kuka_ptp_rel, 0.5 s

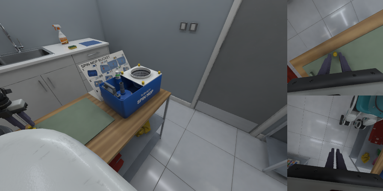R joints 115 64 -88 118 -68 105 -127, 362 -279 310, 0 2 -100, -7 100 2, 9. L joints 77 108 -119 48 -57 64 -3, 47 803 42, 0 0 -100, 92 -40 0, 32. Torso joints 389. Base. Head 34 40. Camera 140 48 568, 63 43 -65, 56 -83 0

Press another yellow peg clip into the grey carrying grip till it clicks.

R: GRIP(9.3)
L: PTP_REL {A1 2.72, A2 -1.78, A3 -5.99, A4 -1.87, A5 3.17, A6 -1.92, A7 -1.39}
